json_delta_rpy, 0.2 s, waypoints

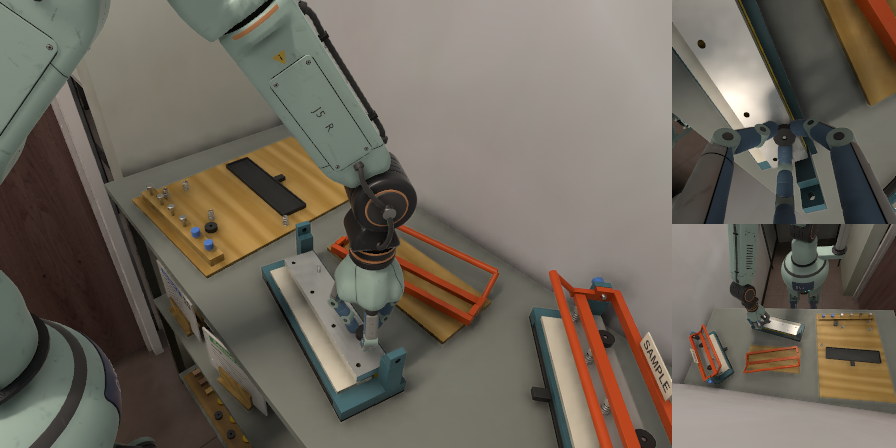R 409 -209 68, -1 -1 -100, 42 -91 0, 19, tips 0 -16 146, 16 8 146, -16 11 147. Base. Camera 97 -504 614, 50 59 -63, 77 -63 3

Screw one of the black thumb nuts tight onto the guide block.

{"arm": {"position": {"x": 0.7, "y": -0.7, "z": -0.1}, "rotation": {"roll": -0.2, "pitch": -0.1, "yaw": -18.9}, "grip": 0.03, "thumb": {"thumb_x": 0.0, "thumb_y": 18.0, "thumb_z": -9.9}, "index": {"index_x": -25.5, "index_y": -9.2, "index_z": -15.5}, "middle": {"middle_x": 22.6, "middle_y": -18.0, "middle_z": -15.4}}, "base": {"forward": 0.0, "left": 0.2, "turn_left": 0.0}}
